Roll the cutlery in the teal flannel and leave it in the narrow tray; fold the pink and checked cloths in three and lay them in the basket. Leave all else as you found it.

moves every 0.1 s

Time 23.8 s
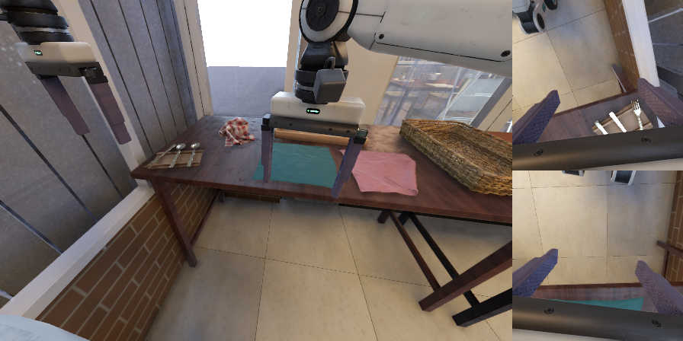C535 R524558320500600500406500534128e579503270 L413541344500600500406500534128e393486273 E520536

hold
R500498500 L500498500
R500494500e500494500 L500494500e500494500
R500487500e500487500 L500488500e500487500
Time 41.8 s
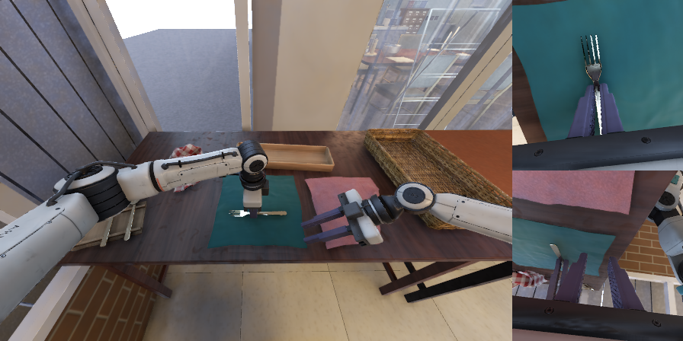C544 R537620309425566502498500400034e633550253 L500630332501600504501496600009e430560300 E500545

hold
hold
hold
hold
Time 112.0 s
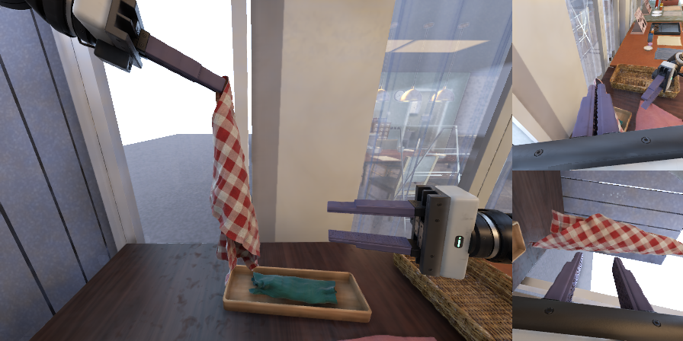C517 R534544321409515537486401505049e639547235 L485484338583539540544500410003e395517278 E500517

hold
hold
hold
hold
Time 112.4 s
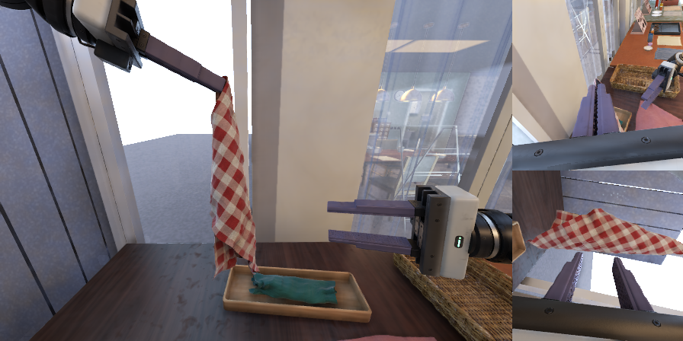C517 R534544321409515537486401505049e639547235 L485484338583539540544500410003e395517278 E500517

hold
hold
hold
hold
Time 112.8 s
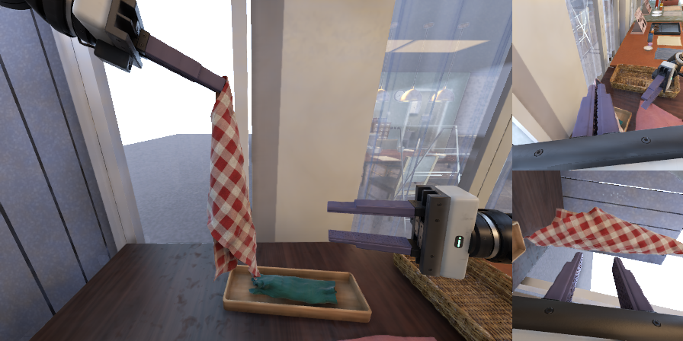C517 R534544321409515537486401505049e639547235 L485484338583539540544500410003e395517278 E500517

hold
hold
hold
hold
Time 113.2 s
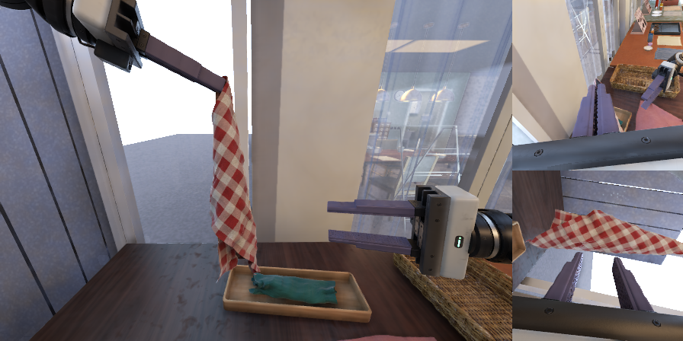C517 R534544321409515537486401505049e639547235 L485484338583539540544500410003e395517278 E500517

hold
hold
hold
hold
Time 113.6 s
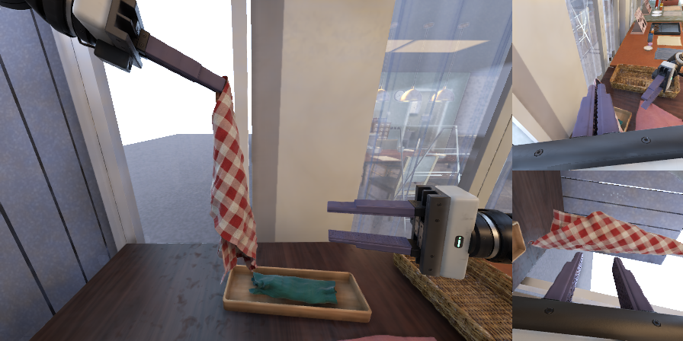C517 R534544321409515537486401505049e639547235 L485484338583539540544500410003e395517278 E500517

hold
hold
hold
hold
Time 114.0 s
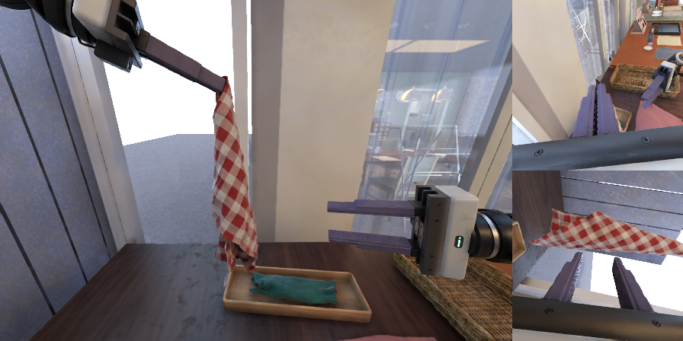C517 R534544321409515537486401505049e639547235 L485484338583539540544500410003e395517278 E500517

hold
hold
hold
hold
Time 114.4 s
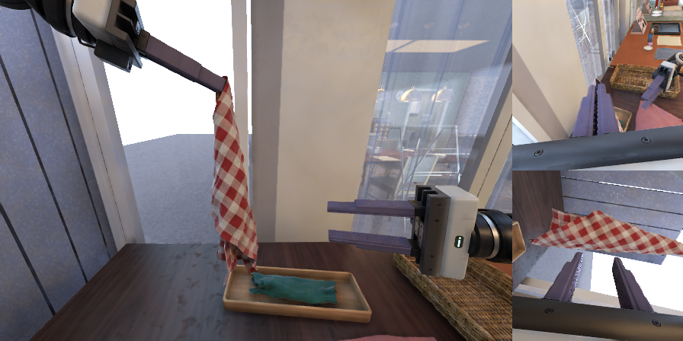C517 R534544321409515537486401505049e639547235 L485484338583539540544500410003e395517278 E500517

hold
hold
hold
hold
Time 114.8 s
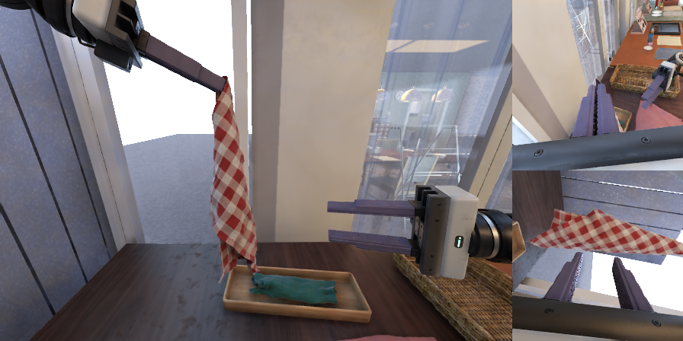C517 R534544321409515537486401505049e639547235 L485484338583539540544500410003e395517278 E500517

hold
hold
hold
hold
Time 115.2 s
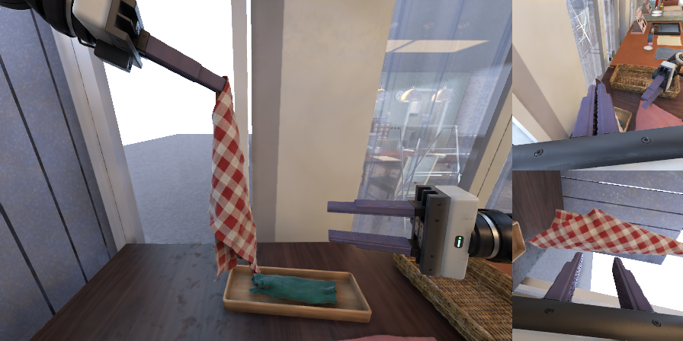C517 R534544321409515537486401505049e639547235 L485484338583539540544500410003e395517278 E500517

hold
L500500500502501501500
L500500500505502502500
L500500500508503504500
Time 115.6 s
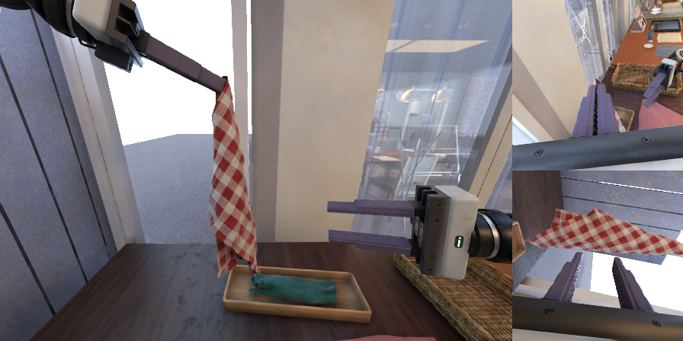C517 R534544321409515537486401505049e639547235 L486484338583539541542505409003e395517278 E500517

L500500500511505505500
L500500500514507507500
L500500500517508509500
L500500500521510510500
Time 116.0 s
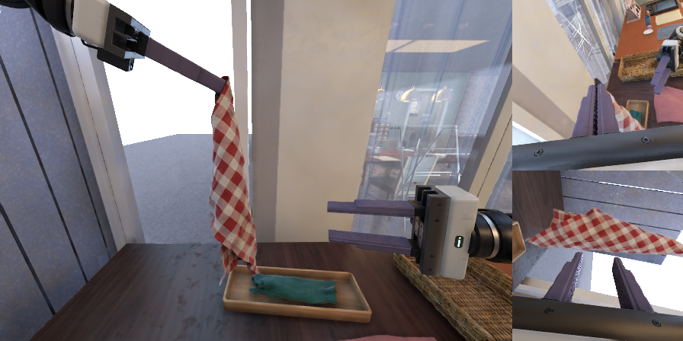C517 R534544321409515537486401505049e639547235 L485484338582539541530531410003e396517279 E500517

L500500500525512512500
L500500500528513513500
L500500500530514514500
L501500500530515515500
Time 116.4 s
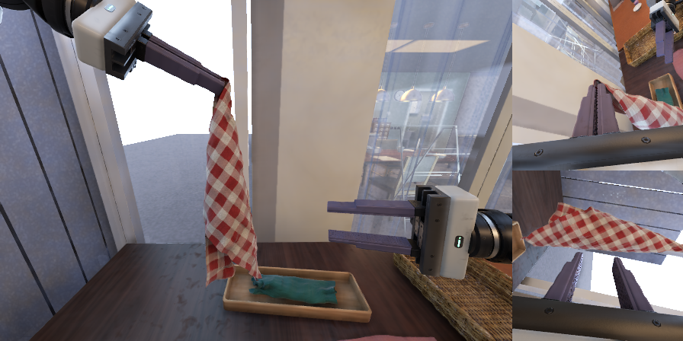C517 R534544321409515537486401505049e639547235 L485484338583539541503570428003e397519280 E500517

L500500500530515515500e502500502
L500500500531514515500
L500500500531514515500
L500500500531515515500
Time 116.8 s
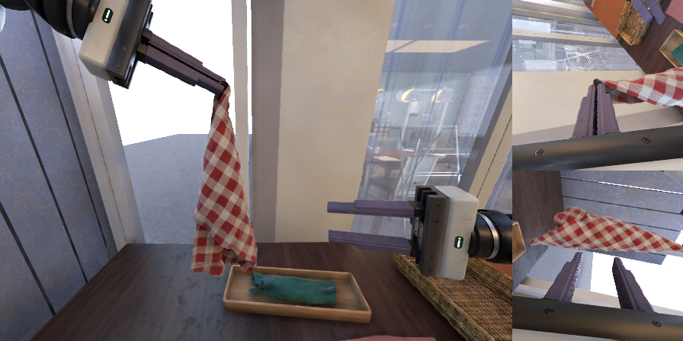C517 R534544321409515537486401505049e639547235 L486485338583539541476590463003e398520282 E500517

L500500500531515515500
L500500500530514515500
L500499500530514515500
L500499500531514515500
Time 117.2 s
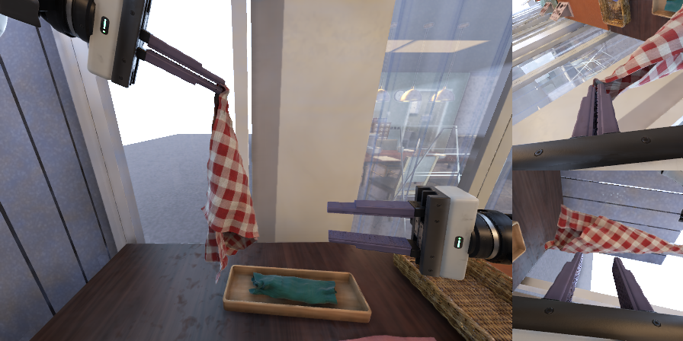C517 R534545321409515537486401505049e639547235 L485484338583539541450585519003e399521283 E500517

L500500500530515515500e500503500
L500501500529514514500
L500500500527513513500
L500500500523511511500
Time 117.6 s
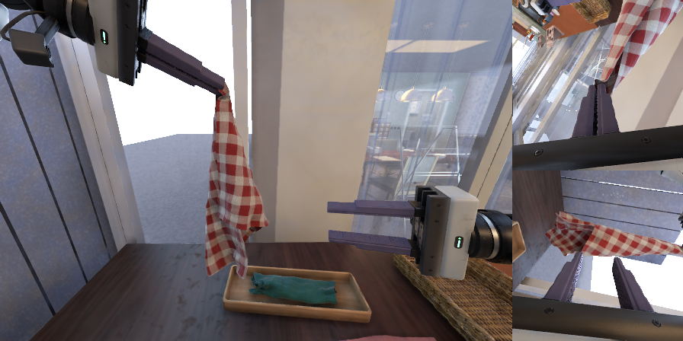C517 R534544321409515537486401505049e639547235 L485484338583539540444557560002e400522284 E500517

L500500500519509509500
L500500500516507508500
L500499500513506506500
L500500500509504504500
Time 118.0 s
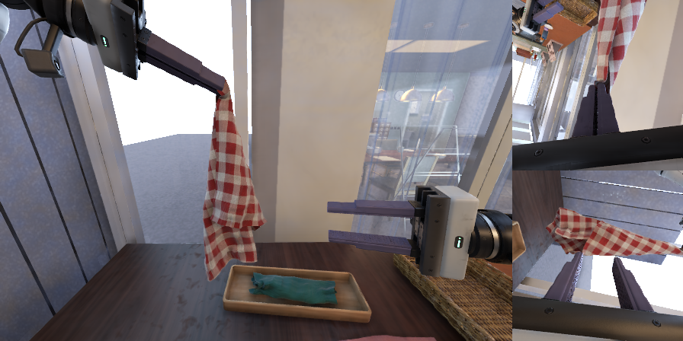C517 R534544321409515537486401505049e639547235 L485484338583539541446535576002e400523285 E500517

L500501500505502503500
L500500500503501501500
hold
L500500500500500500500
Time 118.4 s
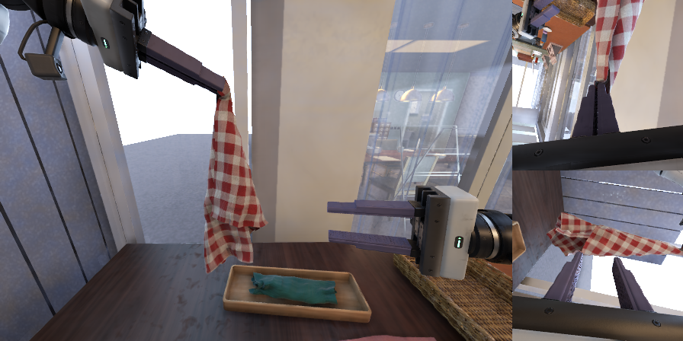C517 R534544321409515537486401505049e639547235 L486484338583539541447531579002e400523285 E500517

hold
L500500500
hold
hold
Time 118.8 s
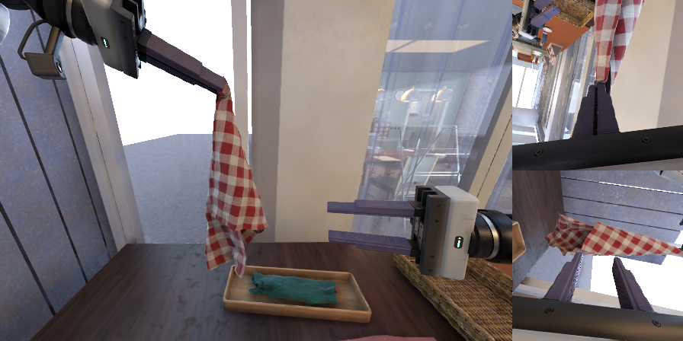C517 R534544321409515537486401505049e639547235 L486484338583539541447532578002e401523285 E500517

hold
hold
hold
hold
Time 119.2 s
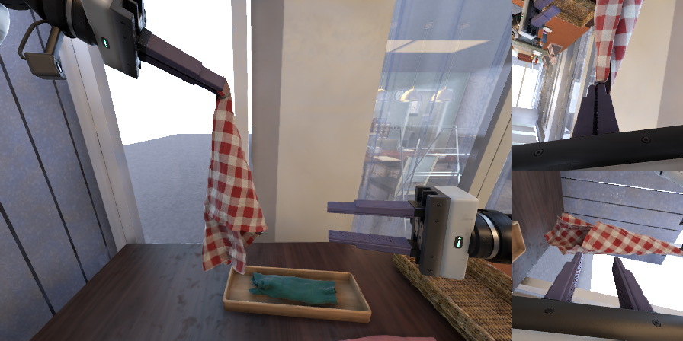C517 R534544321409515537486401505049e639547235 L486484338583539541447532578002e401523285 E500517

hold
hold
hold
hold
